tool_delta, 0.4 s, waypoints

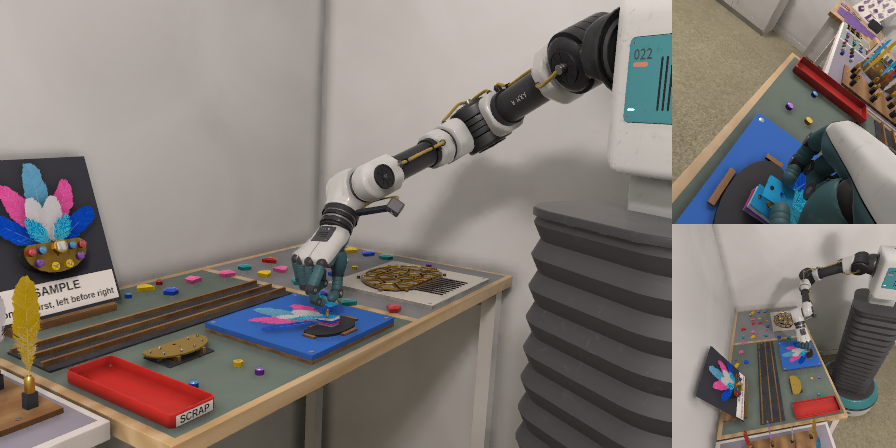R -6 339 1092, 2 99 -12, -52 -9 -85, 8, tips 17 31 107, 18 62 109, 7 45 63, -10 43 56, -22 42 50. Base. Camera 391, 1 18 98, 100 -4 0

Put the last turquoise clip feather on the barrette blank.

R500497507501498501492t499505497i502492496m500500500r500500500l501499501 B500500500
